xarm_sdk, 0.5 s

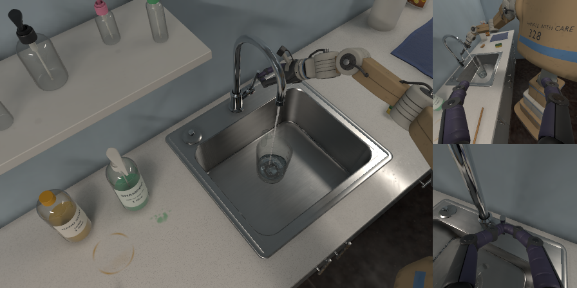R 403 -791 305, 74 -31 -59, -39 -92 0, 0, tips 0 -7 143, 0 3 144. L 343 64 540, -46 -78 -42, -81 56 -16, 126, tips 0 75 146, 0 -74 147. Camera 394 39 1177, 11 -54 -84, -99 -15 -4
right.set_servo_cartesian([403.0, -790.7, 304.7, 179.9, -53.5, -23.0])
right.set_gripper_position(0)
right.move_thumb(0.0, -7.2, 142.6)
right.move_index(0.0, 2.8, 143.7)
left.set_servo_cartesian([342.5, 63.9, 540.2, -159.1, -63.2, -143.6])
left.set_gripper_position(850)
left.move_thumb(0.0, 74.6, 146.0)
left.move_index(0.0, -74.1, 146.5)

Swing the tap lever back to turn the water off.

right.set_servo_cartesian([405.7, -791.3, 308.1, 180.0, -54.1, -23.0])
right.set_gripper_position(1)
right.move_thumb(0.0, 3.0, 139.2)
right.move_index(0.0, -14.8, 135.4)
left.set_servo_cartesian([342.2, 64.1, 540.3, -158.9, -63.2, -143.8])
